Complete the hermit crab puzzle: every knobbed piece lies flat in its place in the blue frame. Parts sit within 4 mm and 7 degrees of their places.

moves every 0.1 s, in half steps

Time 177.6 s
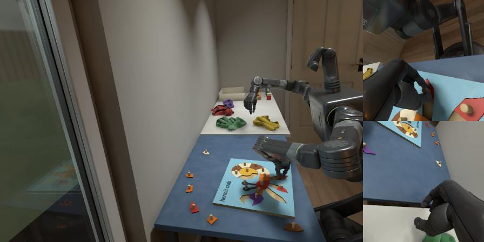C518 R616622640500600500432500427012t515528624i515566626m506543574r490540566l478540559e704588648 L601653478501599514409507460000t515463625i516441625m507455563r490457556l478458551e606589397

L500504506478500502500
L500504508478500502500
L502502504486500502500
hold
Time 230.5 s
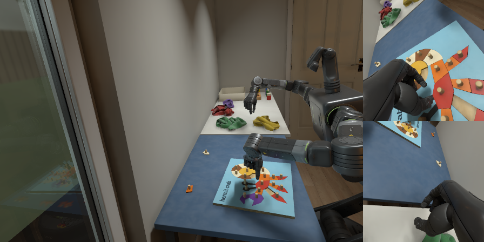C518 R616622640500600500432500427012t515528624i515566626m506543574r490540566l478540559e704588648 L569644475501600500482500402012t515472624i515434626m506456573r490460565l479461559e611585394

L444494611502466502500e427480562
L444496613502466502500m500500501e426478572
L442494613502466502500e430476581
L442494613502466502500e434474589
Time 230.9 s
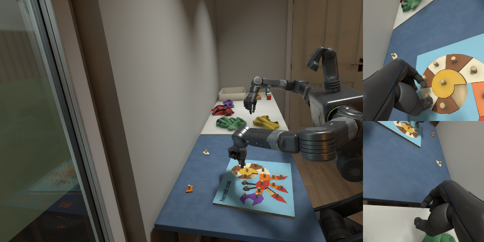C518 R616622640500600500432500427012t515528624i515566626m506543574r490540566l478540559e704588648 L557643499501600500507500400012t515473624i515434626m506456574r490460566l479461560e595580410

L442498611500466502500e440472597
L442500613500466502500e446474605
L442500613500466502500e454476611
L442502611502466502500e459480621
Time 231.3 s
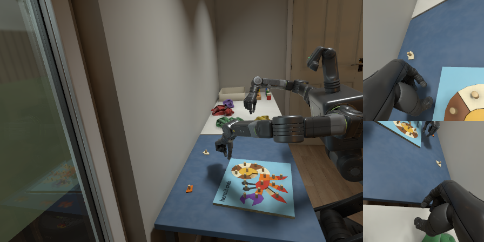C518 R616622640500600500432500427012t515528624i515566626m506543574r490540566l478540559e705588648 L544643523501600500531500405012t515473624i515434626m506456574r490460566l479461560e583575432

L442502611502466502500
L442502611500464504500
L442504611500466504500
L442506611500466502500
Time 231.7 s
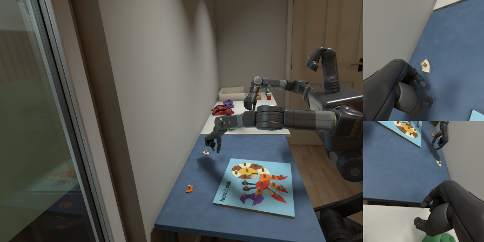C518 R616622640500600500432500427012t515528624i515566626m506543574r490540566l478540559e705588648 L532644548501600500553500415012t515473624i515434626m506456574r490460566l479461560e578574459

L448506597500470502500e507522630
L456504581500474504500
L469504555500480504500
L481508534500488502500
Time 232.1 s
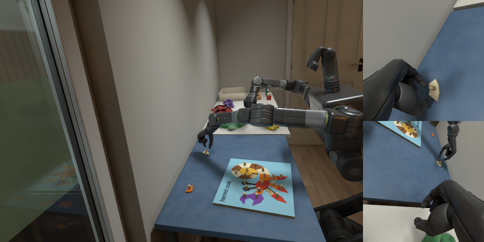C518 R616622640500600500432500427012t515528624i515566626m506543574r490540566l478540559e705588648 L524646566500600500568500426012t515473624i515434626m506456574r490460566l479461560e580579483

L488512514502494502500
L494518504
L498512500
hold
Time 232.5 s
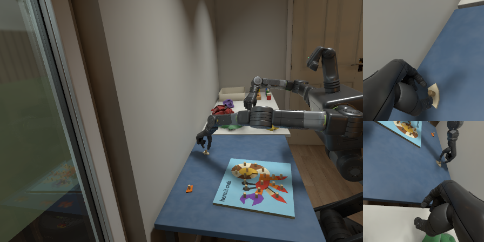C518 R616622640500600500432500427012t515528624i515566626m506543574r490540566l478540559e705588648 L522649568500600501570501428012t515473624i515434626m506456574r490460566l479461560e581583487

hold
hold
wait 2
L500496496
hold
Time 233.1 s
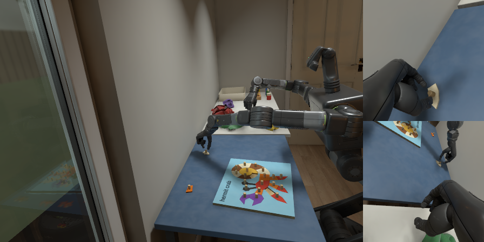C518 R616622640500600500432500427012t515528624i515566626m506543574r490540566l478540559e705588648 L521649568500600501570501428012t515473624i515434626m506456574r490460566l479461560e581583487

hold
L502498496
hold
hold
L502506498
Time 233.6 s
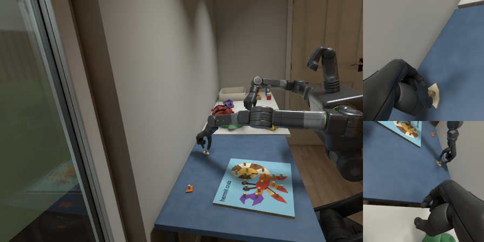C518 R616622640500600500432500427012t515528624i515566626m506543574r490540566l478540559e705588648 L521649568500600501570501428012t515473624i515434626m506456574r490460566l479461560e581583486

L502516498
L502524498498500500500
L502522498t500498500i500504499
L502516498t500496500i500507500
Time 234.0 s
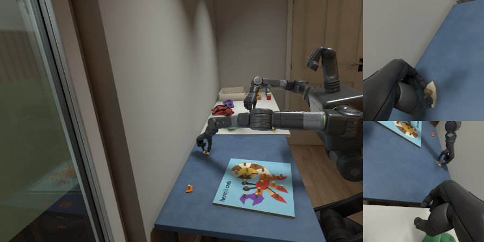C518 R616622640500600500432500427012t515528624i515566626m506543574r490540566l478540559e705588648 L522654568500600500570500428011t515472624i515435626m506456574r490460566l479461560e581586487

L500508498t500496500
Lt500496500i501505500
Lt500496500i501507500
Lt500496500
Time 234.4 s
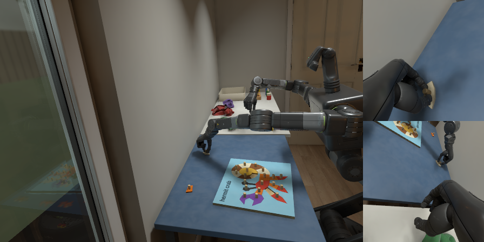C518 R616622640500600500432500427012t515528624i515566626m506543574r490540566l478540559e705588648 L521655568500600500570500428003t515467624i516442626m506456574r490460566l479461560e581587488

Lt500499500i500503499
L502496496t501494498i501507497m500500499r500500499l500500499
L502486496t501488496i502512495m500500497r500500497l501500497
L502470496t501485495i502514494
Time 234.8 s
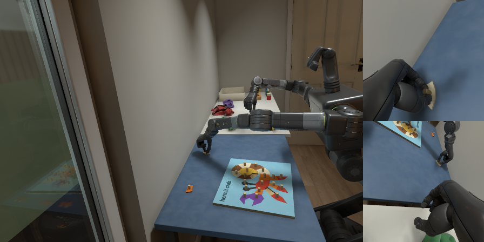C518 R616622640500600500432500427012t515528624i515566626m506543574r490540566l478540559e705588648 L521654568500600500570500428001t515467624i516445626m506456573r490460564l479461558e581586487

L508458490502502500500m500500497r500500497l501499497e496468486
L516452478500508500500i503514495m500500497r500500497l501499497
L531454453500520502500t502486496m500500497
L548456427500530504500m500500497r500500497l500500498
